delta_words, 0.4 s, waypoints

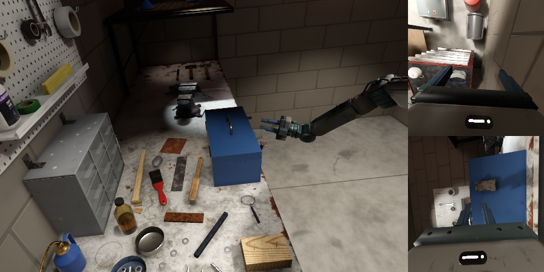R 235 650 1057, -94 -15 30, -15 99 1, 28. L 153 257 -512, 0 100 0, 7 0 -100, 110. Camera 787, -4 55 83, 100 8 0

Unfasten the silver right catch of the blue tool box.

R left 28 up 6 away 58 tipnear 2 cw 6 tipright 5 L near 1 tipaway 0
